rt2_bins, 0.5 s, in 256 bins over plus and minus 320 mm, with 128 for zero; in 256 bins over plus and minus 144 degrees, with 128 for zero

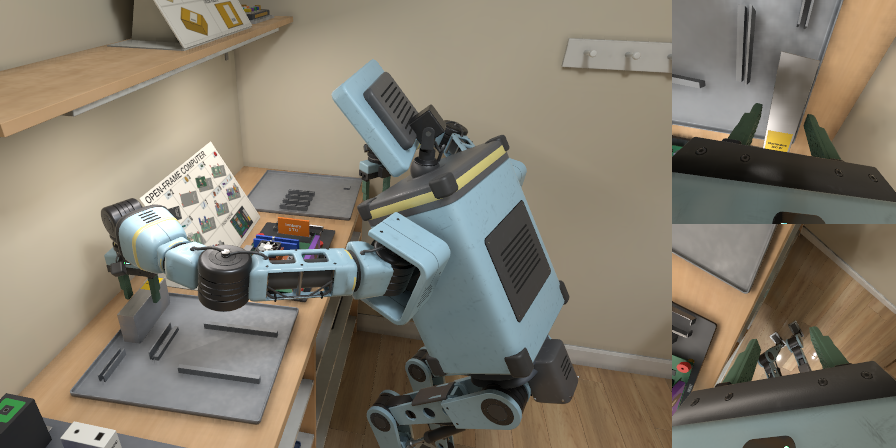R 410 -221 113, 0 0 -100, -33 -94 0, 70. L 574 534 86, 0 0 -100, 89 46 0, 59. Base. Camera -310 963 786, 52 -70 -50, -80 -60 2

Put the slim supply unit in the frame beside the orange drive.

0 128 128 128 128 128 128 94 128 128 124 128 128 128 117 128 128 128
